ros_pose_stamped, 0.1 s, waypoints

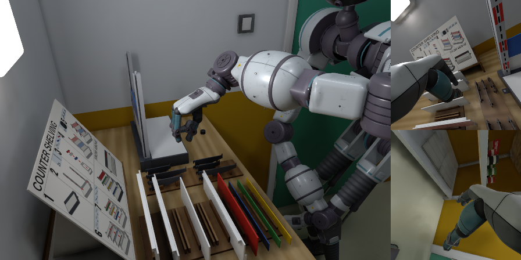R 234 -1 363, -10 -67 -73, 98 -18 3, 119, tips 21 -14 152, 30 130 154, 6 130 154. L 755 218 1070, 17 4 -98, -93 -32 -17, 3, tips 21 -41 153, 24 -75 155, 9 -54 93. Base. Camera 838 1021 1534, -13 -87 -48, -99 16 -3
right_pose: {position: {x: 0.2342, y: -0.0012, z: 0.3634}, orientation: {x: 0.717, y: 0.594, z: -0.271, w: 0.243}}
right_gripper: {position: 0.1190}
right_thumb: {thumb_x: 0.0213, thumb_y: -0.0136, thumb_z: 0.1519}
right_index: {index_x: 0.0299, index_y: 0.1297, index_z: 0.1536}
right_middle: {middle_x: 0.0058, middle_y: 0.1303, middle_z: 0.1545}
left_pose: {position: {x: 0.7548, y: 0.2177, z: 1.0704}, orientation: {x: -0.811, y: 0.579, z: -0.057, w: 0.066}}
left_gripper: {position: 0.0031}
left_thumb: {thumb_x: 0.0215, thumb_y: -0.0412, thumb_z: 0.1534}
left_index: {index_x: 0.0239, index_y: -0.0752, index_z: 0.1547}
left_middle: {middle_x: 0.0087, middle_y: -0.0541, middle_z: 0.0927}
base: {forward: 0.0000, left: 0.0000, turn_left: 0.000}

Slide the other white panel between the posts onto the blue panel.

right_pose: {position: {x: 0.2345, y: -0.0022, z: 0.3644}, orientation: {x: 0.717, y: 0.594, z: -0.271, w: 0.244}}
right_thumb: {thumb_x: 0.0212, thumb_y: -0.0135, thumb_z: 0.1519}
right_index: {index_x: 0.0300, index_y: 0.1295, index_z: 0.1536}
right_middle: {middle_x: 0.0057, middle_y: 0.1302, middle_z: 0.1545}
left_pose: {position: {x: 0.7555, y: 0.2451, z: 1.0570}, orientation: {x: -0.806, y: 0.584, z: -0.057, w: 0.079}}
left_gripper: {position: 0.0037}
left_thumb: {thumb_x: 0.0215, thumb_y: -0.0409, thumb_z: 0.1536}
left_index: {index_x: 0.0238, index_y: -0.0765, index_z: 0.1543}
left_middle: {middle_x: 0.0087, middle_y: -0.0542, middle_z: 0.0925}
base: {forward: 0.0003, left: 0.0001, turn_left: 0.000}
